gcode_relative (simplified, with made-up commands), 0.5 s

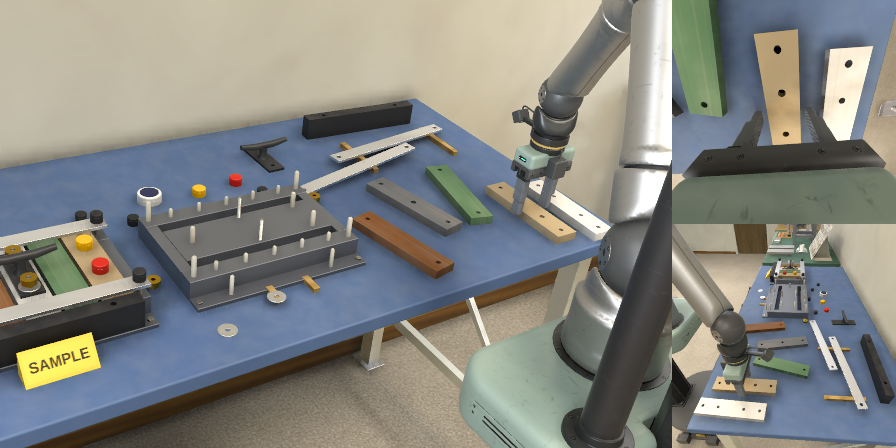R 442 -249 806, 0 0 -100, -2 -100 0, 61. Base. Camera -492 926 1592, 68 -52 -52, -55 -83 11

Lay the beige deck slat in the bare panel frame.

G91 G1 X0.1 Y0.5 Z-3.5 A0.0 B0.0 C0.0 S33.0
